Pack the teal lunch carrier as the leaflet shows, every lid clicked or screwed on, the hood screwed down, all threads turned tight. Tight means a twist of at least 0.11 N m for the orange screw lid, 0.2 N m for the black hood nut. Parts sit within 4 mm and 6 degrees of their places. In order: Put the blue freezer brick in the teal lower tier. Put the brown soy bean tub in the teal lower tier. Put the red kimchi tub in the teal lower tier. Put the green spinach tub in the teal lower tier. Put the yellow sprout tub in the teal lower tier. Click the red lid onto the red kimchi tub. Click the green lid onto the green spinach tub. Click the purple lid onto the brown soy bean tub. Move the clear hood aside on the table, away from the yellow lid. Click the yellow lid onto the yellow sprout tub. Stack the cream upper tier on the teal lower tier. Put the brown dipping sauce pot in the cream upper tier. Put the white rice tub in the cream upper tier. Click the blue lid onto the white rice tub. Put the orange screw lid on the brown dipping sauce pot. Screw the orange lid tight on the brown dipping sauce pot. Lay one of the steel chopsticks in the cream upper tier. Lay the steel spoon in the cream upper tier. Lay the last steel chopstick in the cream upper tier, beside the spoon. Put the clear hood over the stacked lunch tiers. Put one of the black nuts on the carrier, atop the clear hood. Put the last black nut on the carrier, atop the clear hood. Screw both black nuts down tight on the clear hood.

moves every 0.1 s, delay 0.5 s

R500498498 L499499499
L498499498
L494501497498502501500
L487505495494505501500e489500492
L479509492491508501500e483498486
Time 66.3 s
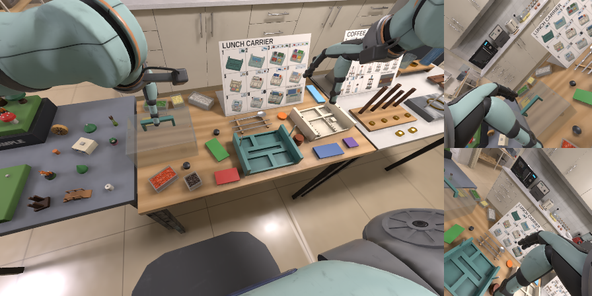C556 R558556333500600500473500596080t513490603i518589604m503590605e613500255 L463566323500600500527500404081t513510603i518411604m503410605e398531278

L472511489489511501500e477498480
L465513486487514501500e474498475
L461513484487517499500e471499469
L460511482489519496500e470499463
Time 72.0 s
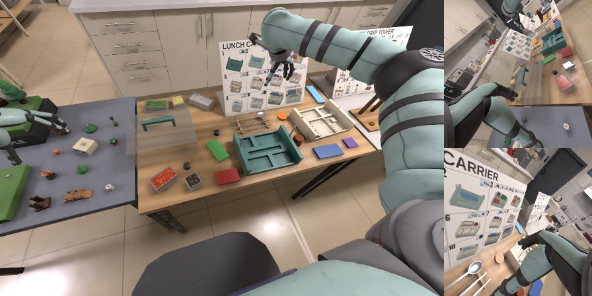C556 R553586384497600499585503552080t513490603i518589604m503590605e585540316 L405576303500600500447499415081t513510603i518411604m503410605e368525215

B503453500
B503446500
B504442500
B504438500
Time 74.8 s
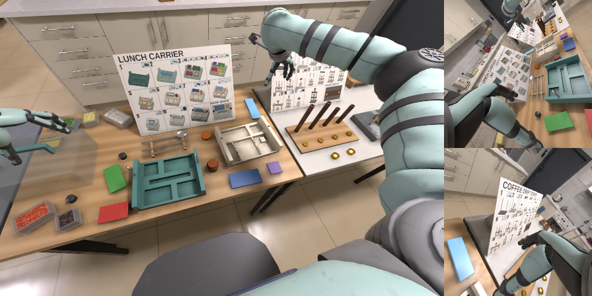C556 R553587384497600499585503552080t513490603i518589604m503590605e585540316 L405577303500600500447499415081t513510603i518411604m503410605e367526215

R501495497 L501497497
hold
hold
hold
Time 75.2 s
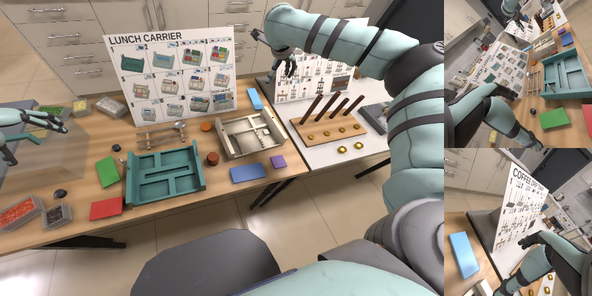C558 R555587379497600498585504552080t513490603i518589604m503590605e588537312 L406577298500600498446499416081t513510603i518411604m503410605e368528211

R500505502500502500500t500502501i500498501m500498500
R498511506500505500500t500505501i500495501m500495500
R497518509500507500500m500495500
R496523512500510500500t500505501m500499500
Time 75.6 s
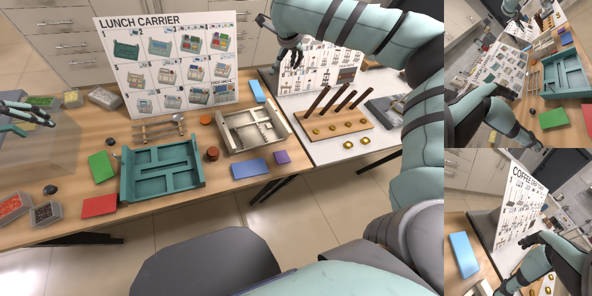C560 R556582375497600499585503552080t513490603i518589604m503590605e590533310 L407572295500600500446499416081t513510603i518411604m503410605e368526207

R495528515500512500500t500501500m500499500
R494532518501513500500m500499500
R495530516501513500500
R496526513500511500500
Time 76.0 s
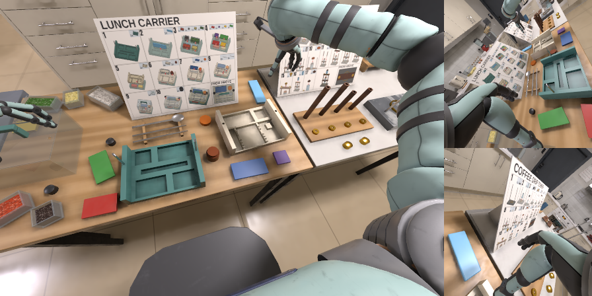C559 R555585377497600499587503549080t513492604i518587605m503588605e588535311 L407573295500600499446499416081t513510603i518411604m503410605e368526208

R497519510501508500500
R498512506501506500500
R499505502
R500501499
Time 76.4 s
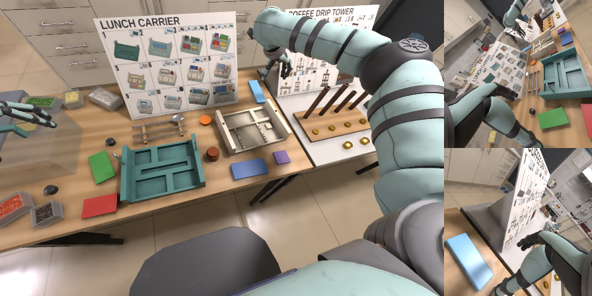C560 R553598384497600499594504533077t513495604i518584605m503585605e577542317 L407573295500600499446499416081t513510603i518411604m503410605e368526208

hold
hold
hold
R500508499
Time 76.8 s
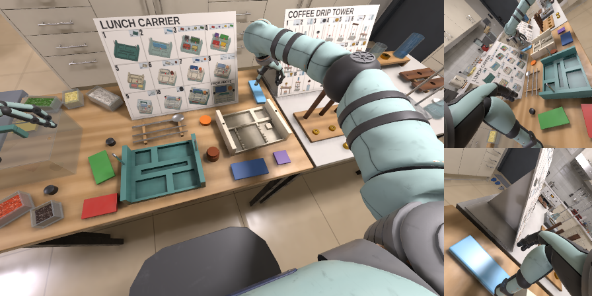C560 R552607389496600499598504519077t513495604i518584605m504584605e565549319 L407573295500600499446499416081t513510603i518411604m503410605e368526208

R501517498
R501521498
R501523498t500504500i500497500m500497500
R500521498501500500500t500506500i500495500m500495500
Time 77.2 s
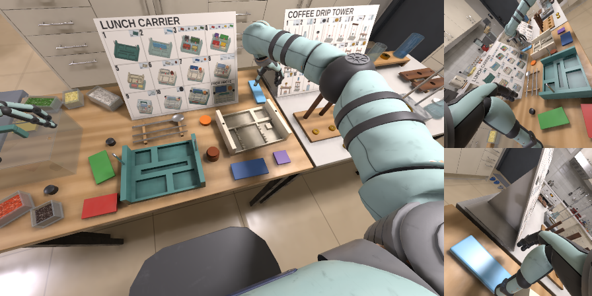C560 R551608389496600499598504519077t513495604i518584605m504584605e564549319 L407573295500600499446499416081t513510603i518411604m503410605e368526208

R501517498i500495500m500495500
R501509498t500505500i500495500m500495500
R501502498t499500500i500495500m500495500
Rt500499500i500495500m500495500
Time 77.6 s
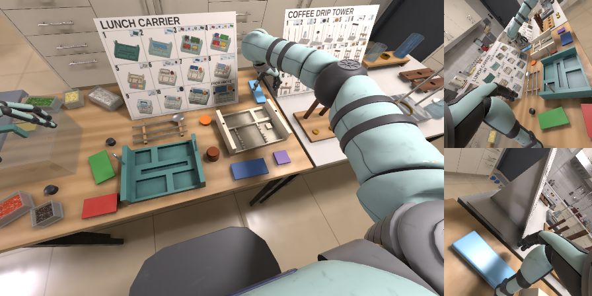C560 R551614389496600499598504519077t513495604i518584605m504584605e563553319 L407573295500600499446499416081t513510603i518411604m503410605e368526208

Ri500495500m500495500
Ri500495500m500495500
Ri500495500m500495500
Ri500495500m500495500
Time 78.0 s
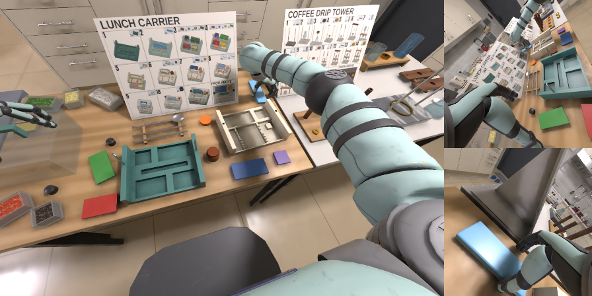C560 R551622389497600500598503519065t513501604i518578605m504579605e560558318 L407573295500600499446499416081t513510603i518411604m503410605e368526208

Ri500495500m500495500
Ri500495500m500495500
Ri500495500m500495500
Ri500495500m500495500
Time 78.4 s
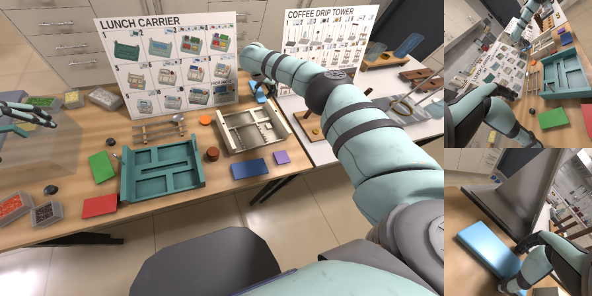C560 R551622389497600500598503519060t513500604i518572605m504573605e560558318 L407573295500600499446499416081t513510603i518411604m503410605e368526208

Ri500495500m500495500
Ri500495500m500495500
Ri500495500m500495500
Ri500495500m500495500
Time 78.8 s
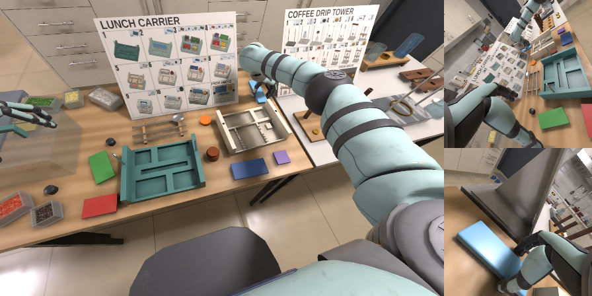C560 R551622389497600500598503519054t513500604i518566605m504567605e560558318 L407573295500600499446499416081t513510603i518411604m503410605e368526208

Ri500495500m500495500
Ri500494500m500495500
Ri500496500m500495500
Ri500500499m500495500
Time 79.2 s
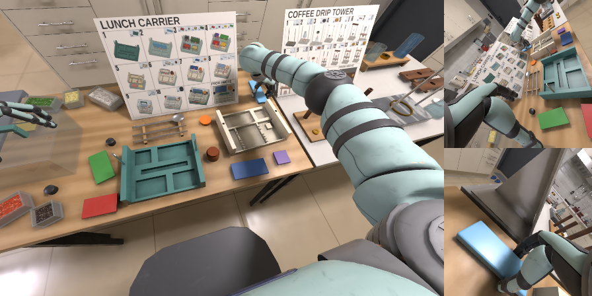C560 R551622389497600500598503519048t513500604i518560605m504561605e560558318 L407573295500600499446499416081t513510603i518411604m503410605e368526208

Rt500503500i500498499m500499499
Rt500515501i500491498m500498499
R501498498t501525499i499485495m500494497
Rt501531497i499482492m500491496
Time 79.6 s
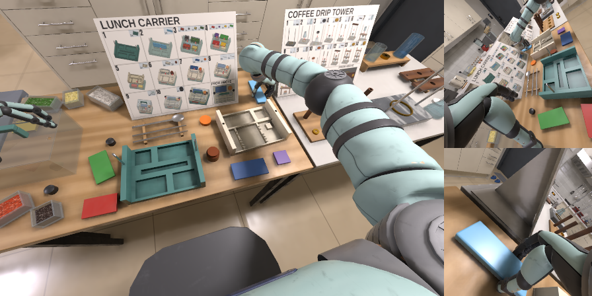C560 R551622389497600500598503519043t513499604i518554606m504555605e560558318 L407573295500600499446499416081t513510603i518411604m503410605e368526208

Ri499482492 Lt500499500i500501500m500501500
R501492498t502530497i500480492m500490496 Lt500494501i500506501m500507500
R501482498 Lt500489501i500511501m500512500
R501469498501499499500 Lt500485501i500514501m500512500
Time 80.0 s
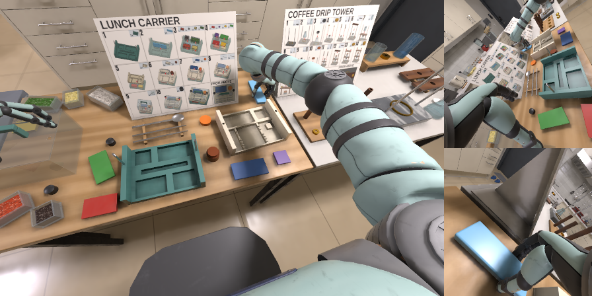C560 R551622389497600500598503519040t513500604i518552605m504553605e560558318 L407573295500600499446499416081t513510603i518411604m503410605e368526208

R500458498502497499500 Lt500487500i500512500m500512500
R501455498505493497500t505532497i490485493 Lt500489500i500511500m500512500
R500456497508488495500e521474497 Lt500489500i500511500m500512500
R500458497509486494500t507532497i493483492 Lt500494500i500505500m500505500
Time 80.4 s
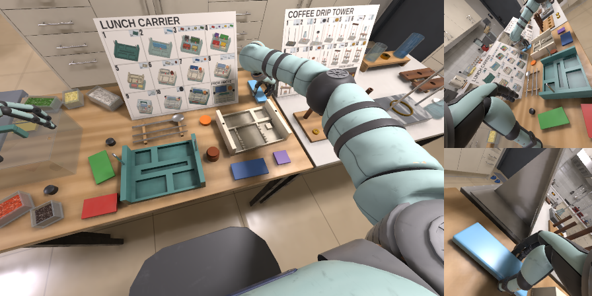C560 R551620389497600500598503519038t512501604i523551605m503553605e561557318 L407573295500600499446499416079t513507604i518415605m503415605e368526208

R500459497509486494500 Lt500496500i500505500m500505500
R500460497510486494500t502532497i503482493m501493497 Lt500500499i500501500m500501500
R500460498510486494500 Lt501489498i500509498m500504499
R496463495509486494500t497531497 Lt500498500i500501500m500502500
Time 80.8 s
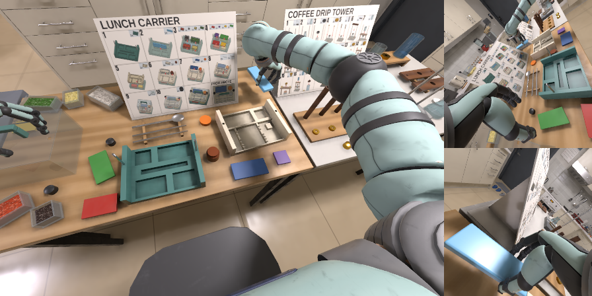C560 R551604389500600506596498527038t511501604i520550605m503553605e569549318 L407573295500600499446499416048t513491605i518431606m504430605e368526208

R491467492509486494500 Lt500491499i500506499m500504499
R483473487510486494500i495481492 Lt499503501i500497501m500500501
R475482483510486495500 Lm500499500
R469488479510485495500
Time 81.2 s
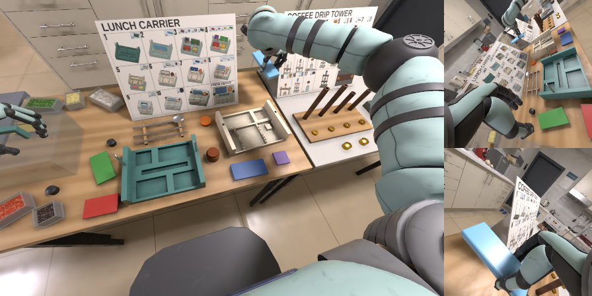C559 R551586389507597522587483546038t517501605i518551606m503551605e579539316 L407574295500600499446499416037t513486604i518437606m504436605e368526208

R464492476510485494500
R462494475510486494500e489500505 L504497503500498500500
R462495475510486494500e486500506 L509495508498496500500
R463496476509486494500e485502506 L516494515496494501500
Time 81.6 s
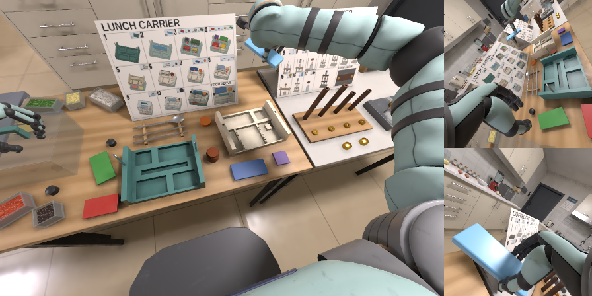C559 R545574386510592538573467560038t512501604i516552606m504553605e585533313 L407573295500600499446499416029t513481604i518440605m504438605e368526208

R464495476509486494500e485503506 L523492522495491501500
R465496476510486494500e484504506 L530490529494489501500
R465496476510485495500e485514506 L534488534492487501500
R464495476510485495500e485526507 L536487536492485502500
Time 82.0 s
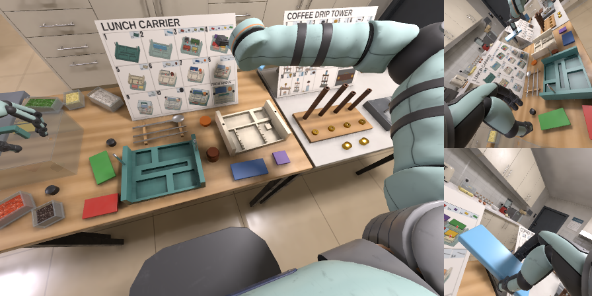C559 R529570376508584554554451568038t512501604i513552605m503552605e584532313 L408573296500600499448499415033t512483605i518438606m504437605e368527209

R465496476510486494500e485532506 L537487536492485502500
R465496476510486494500e484531504 L537487536492485501500
R464494475510485494500e483527502 L537486536492484502500
R464495475511485494500t501530497e481516503 L537487535491484502500
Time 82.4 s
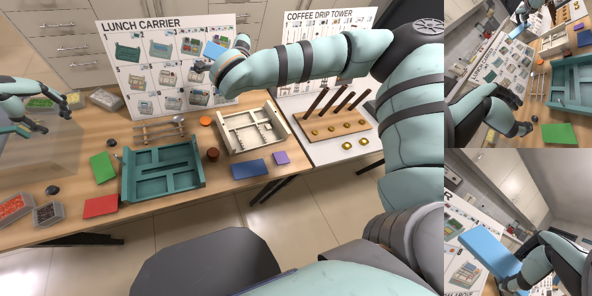C559 R512568367502574567533436570038t512501604i513552605m503552605e577534316 L419570307500599489461490409033t512484605i518438606m504437605e368534227

R463495475511485495500e478501503 L536487536492485501500
R465497477510486495500e477494503 L536488536492485501500
R468500479508488495500e478492502 L535488535492485501500
R478508485505491496500 L532489532493486501500
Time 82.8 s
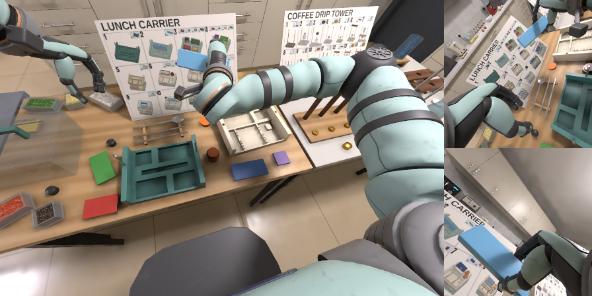C559 R495566357493564577512424564038t512501604i513552605m503552605e570546318 L435565323501597475483476405033t512484605i518438606m504437605e379532254

R489514491503495499500 L530490528495488501500
R496512497501498500500t503531497i504479491m500493498 L524493521497492501500
R499504499 L515495514498494500500
L508496507499496499500
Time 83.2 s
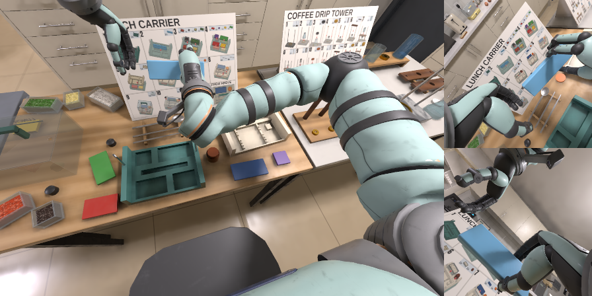C559 R479565347481553583492415552038t512501604i513552605m503552605e561549319 L451559339506592462506461408033t512484605i518438606m504437605e401524274

R500498498 L502498501
L499499498501500500500
L499499498
hold
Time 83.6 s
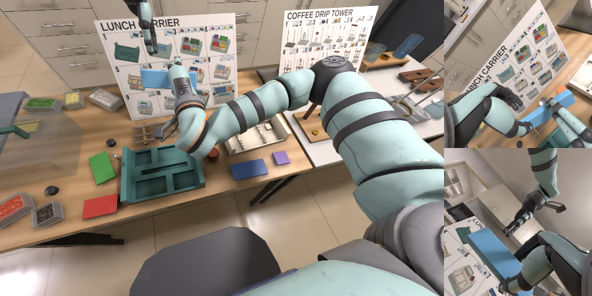C559 R474570344477550584487413548038t510501604i513552606m503552605e556551319 L462556350511589455521454414034t512484605i518438606m504437605e426520284

hold
hold
hold
hold
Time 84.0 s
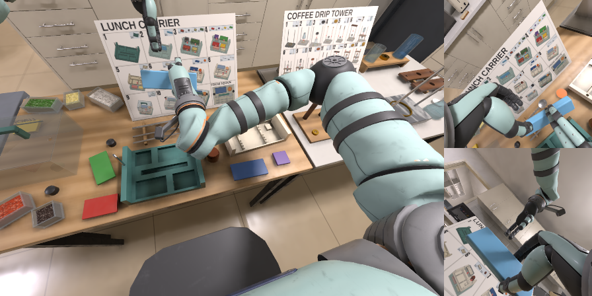C559 R474570344477550583487413548038t510501604i513552606m503552605e556551319 L464556352512588455523453415034t512484605i518438606m504437605e432520285

hold
R499498499 L499498497
hold
Ri503478490m501494497
hold
Ri501479491
R500499499t505531497i496483493
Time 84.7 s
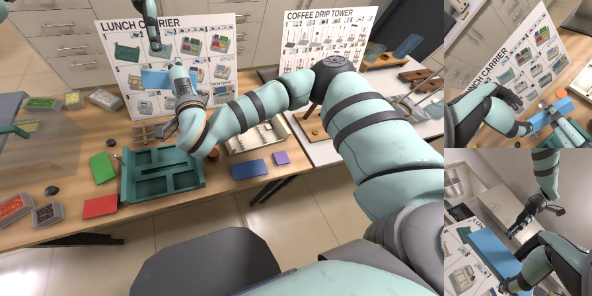C559 R474570344477550583487413548038t510501604i513552606m503552605e556551319 L464556352512588455523453415034t512484605i518438606m504437605e432520285

Rt508531497i495484493m500492497 L501501497500502499500
L502505496500506498500
Rt508530497i499481491 L503509494500509498500
L505513493500512497500
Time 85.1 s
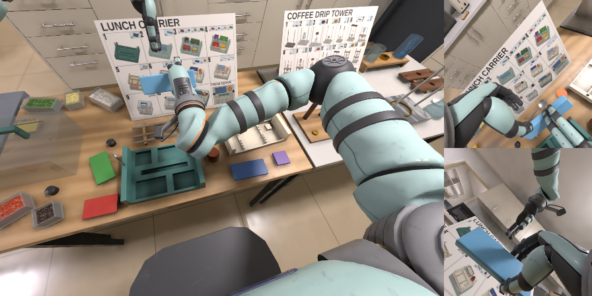C559 R474570344477550583487413548038t508501604i521550605m504552605e556551319 L464556352512588455523453415034t512484605i518438606m504437605e431520285

L505515492500510497500
Ri496482493m500494498 L503516491500506498500t500498500i500503500
L502515490500503499500t500494500i500507500m500504501
Rt506531497i495482492 L502513491
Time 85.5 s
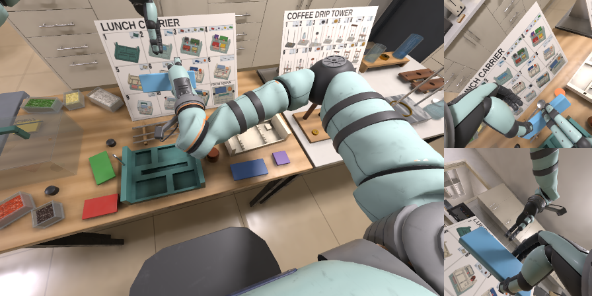C559 R474570344477550583487413548038t510501604i518552606m504552605e556551319 L464557351511588454517453413034t512484605i518438606m504437605e430521285

L501508493t500495500i500507500m500505500
Lt500495500i500507500m500506500
Ri499479491 L500499498t500496500i500507500m500506500
Lt500496500i500502500m500506500
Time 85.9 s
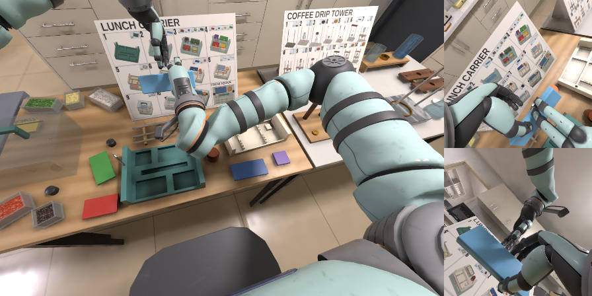C559 R474570344477550583487413548038t511501604i521552606m504552605e556551319 L466565348508588453505453412032t512483605i518439606m504437605e425526285

Lt500495500i500500499m500506499
Lt500495500m500506500
Rt500531497i504479491m500496498 Lt500497500m500506500
Lt500495498i500506499m500501499
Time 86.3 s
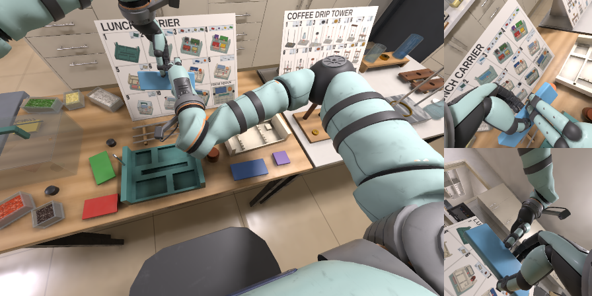C559 R474570344477550583487413548038t514501604i517552606m503551605e556551319 L466568346508588453504453412018t513476605i518447606m504444606e421528285

Rt498531497 Lt501488495i500511497m500503497
Lt502481492i499514495m500505496
Rt498521499i503483494m500497499 Lm500506497
Rt500505500i501496499m500499500
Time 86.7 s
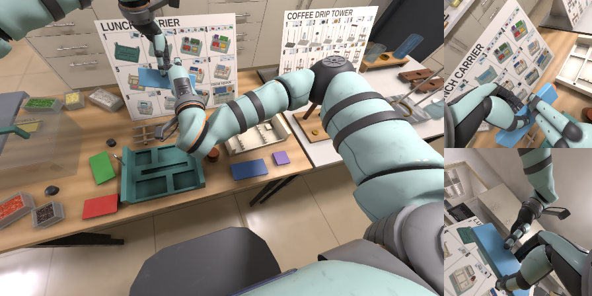C559 R474570344477550583487413548038t516501604i513552605m503551605e556551319 L466568346508588453504452412012t513472605i518447606m504450606e422528285

Rt501499500i500501500m500501500
Rt501499500i499501500m500501500
Rt500498500i499501499m500502499
Rt500498500i499502500m500503500
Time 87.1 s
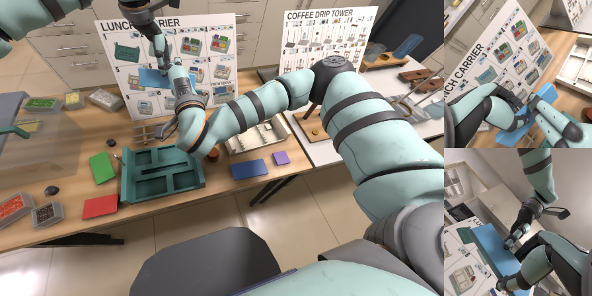C559 R474570344477550583487413548038t515501604i513552605m503551605e556551319 L466568346508588453504452412009t513471604i518449605m503450605e422528285

Rt499494500i500509500m500509500
Rt498494500i500516500m500516501
Rt498497500i502517500m500517500
Rt498502500m501512500
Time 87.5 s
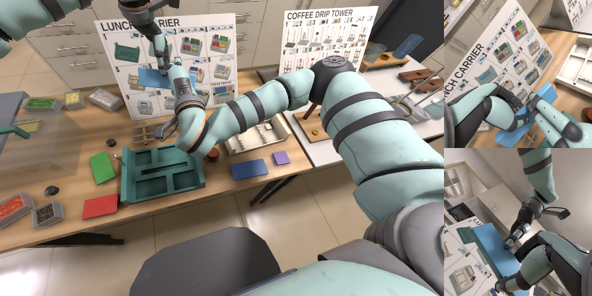C559 R474570344477550583487413548042t516498604i513554606m502552605e556551319 L466568346508588453504452412009t513471604i517449605m503450605e421528285

R501497496t499504501i504505500
R503493490t499505500
R505489483t500505500i503500500e501501500
R506486478t500505500
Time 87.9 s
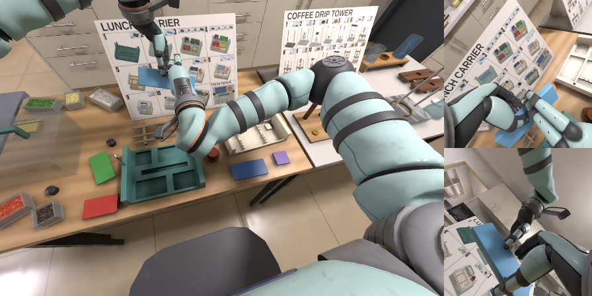C559 R474570344477550583487413548060t514492604i513566606m502565606e556551319 L466568346508588453504452412009t513471604i517449605m503450605e421528285

R505486478t500504500
R503491487t500504500
Rt500504500
Rt500503500 Lt501483493i500513495m501506497
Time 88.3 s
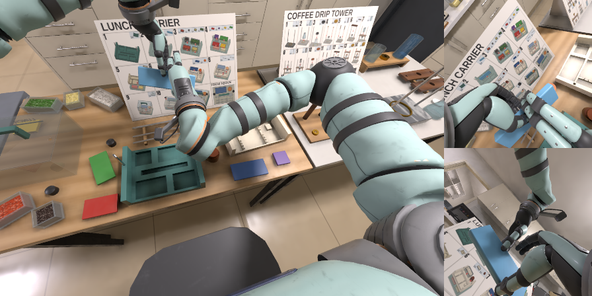C559 R475568342477550583487414548064t513497605i517573606m503573605e556552319 L466568346508588453504452412009t513471604i517449605m503450605e421528285

hold
R502499499500500499500 L500499497501500500500
R506499501498498498500 L501500493503499500500
R511499505495495496500 L502502487505498499500
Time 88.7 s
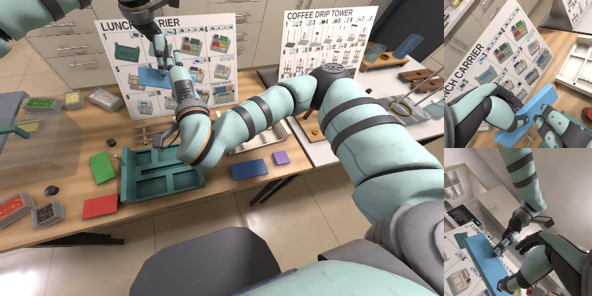C559 R476564335477550583487414549058t513502605i518573606m503573605e557554319 L466568346508588453504452412009t513471604i517449605m503450605e421528285

R518500508493493493500 L503505480508498498500
R524501510491492492500 L504508474510497498500
R527501510489491491500 L505509469512496497500
R528501509488490491500 L506510467513495497500
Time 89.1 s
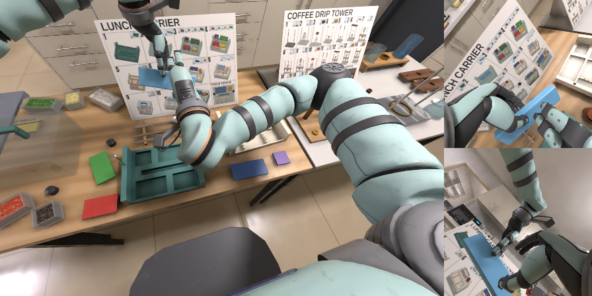C559 R477564335477551583486414549056t513504605i518573606m503573605e557554319 L467568345508588454505454412009t512471604i518450605m504450605e421528285

R528501507488490491500t499501500 L505509469512495497500
R529501505488490490500e543472475 L504508475510497497500
R530502504488489490500e540475471 L503506481507498498500
R529502502488489491500e537482470 L502504487504498499500t503483494m500507497
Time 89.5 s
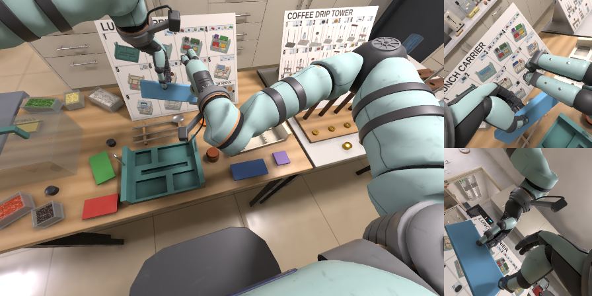C559 R486566339474563574471422556056t513504605i518573606m503573605e570542318 L468572337512594467508466406009t512471604i518450605m504450605e410528280

R530500499488490491500e531483470
R531503496488490491500
R531502495488490491500 L500498499
R530502494488490490500
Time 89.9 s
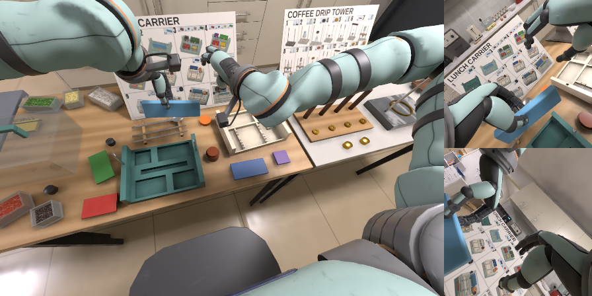C560 R499567342475578557452439563056t512505605i518573606m503573605e591526308 L470576325518597485512483402009t512471604i518450605m504450605e399529274

R530502492488490490500 Lt504482493
R531502491488490490500
R531502490489490490500
R530502490489490491500
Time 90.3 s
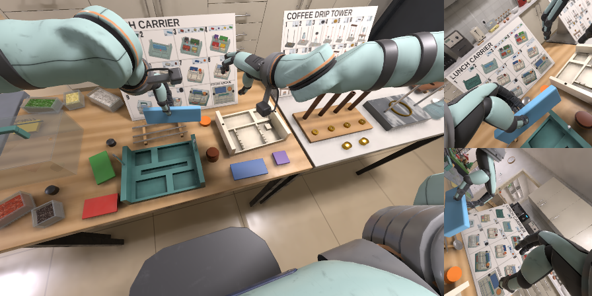C559 R512570341479590539435457563056t512505605i518573606m503573605e605520295 L470578324519597488513485402009t512471604i518450605m504450605e397530274

R529502490488490491500
R526502490489491491500
R519502492492492493500
R512501494495495495500
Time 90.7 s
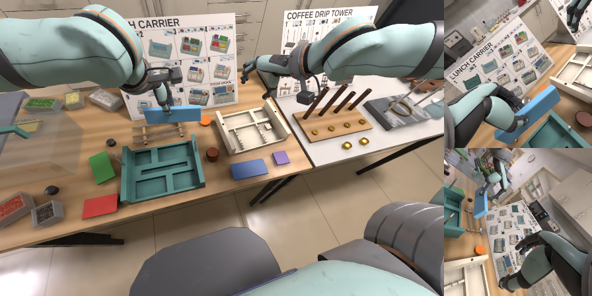C559 R527571338487597520421478558055t512505605i518573606m503573605e614518283 L471578323519597488513485402009t512471604i518450605m504450605e397530274

R505499496497498497500
hold
hold
hold
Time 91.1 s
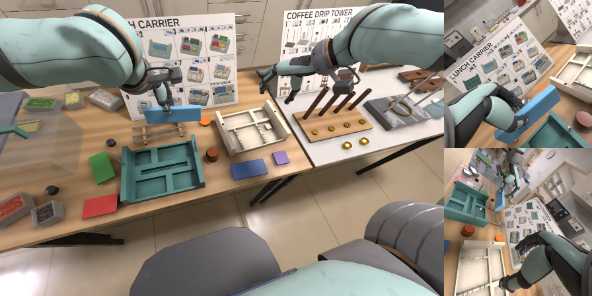C559 R539573333497600504412495548055t512505605i518573606m503573605e618519276 L471578324519597488513485402009t512471604i518450605m504450605e397530274

hold
hold
L499498499
hold
